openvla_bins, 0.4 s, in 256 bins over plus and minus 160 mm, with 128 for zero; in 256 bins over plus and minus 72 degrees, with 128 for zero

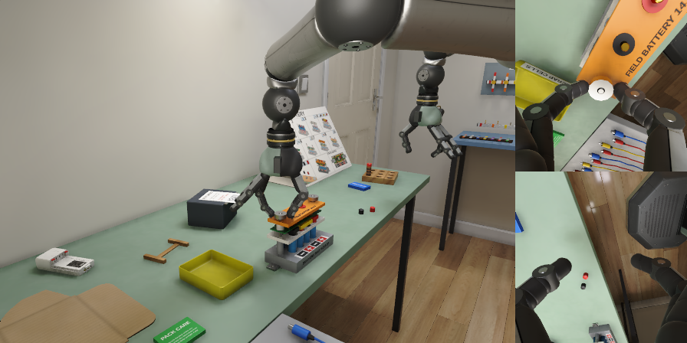R 514 -61 1127, 1 96 28, 65 20 -74, 62, tips 0 -41 138, 23 102 129, 0 39 140, -23 101 131. L 51 86 792, 1 96 27, 98 4 -20, 25, tips 0 22 145, 23 -102 129, 0 -21 147, -23 -100 131. Base. Camera 428, -1 -96 -27

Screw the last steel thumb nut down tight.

128 128 128 128 128 128 126 128 128 128 128 128 128 128 128 128 128 128 128 128 128 127 129 203 148 15 128 122 126 128 129 129 128 137 124 128 131 130 128 128 128
